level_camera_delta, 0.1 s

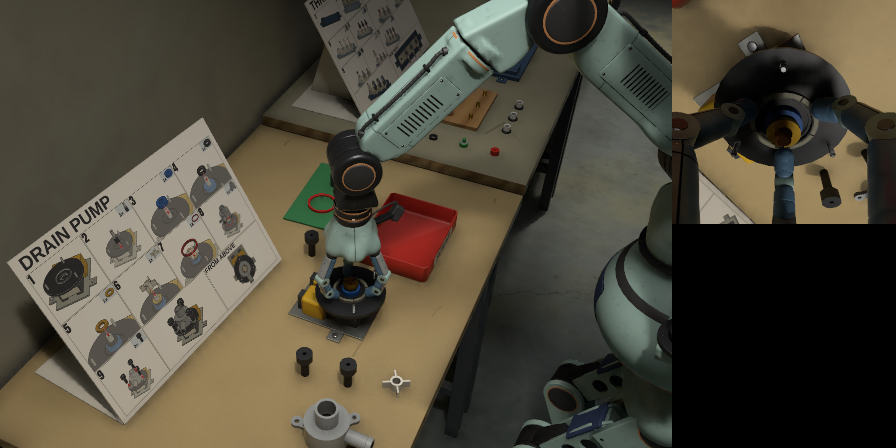R 29 904 894, 0 100 0, 9 0 -100, 50, tips 0 -33 146, 29 17 146, -28 16 146. Base. Camera 976, 0 65 76, 100 -1 0

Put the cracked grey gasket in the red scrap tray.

R500501500500500500480t500507499i493496498m506497499 B500500500
